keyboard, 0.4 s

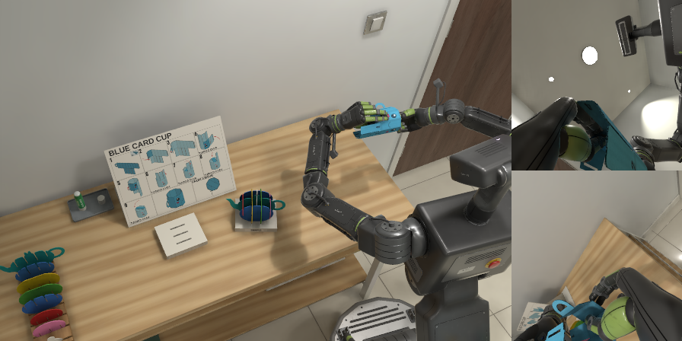R 498 1335 1286, -98 11 -19, -4 77 64, 20, tips 15 29 124, 23 64 125, 6 65 125, -10 40 66, -21 39 60. L 464 1263 1232, 99 -8 11, 2 91 41, 0, tips 15 -42 124, 24 -51 126, 6 -51 125, -10 -43 56, -22 -42 51. Base. Camera 1643, 3 79 62, 100 -3 0

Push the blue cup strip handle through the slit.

R> s1 x10 thumb 0 5 0 index 0 -5 0 middle 0 -5 0
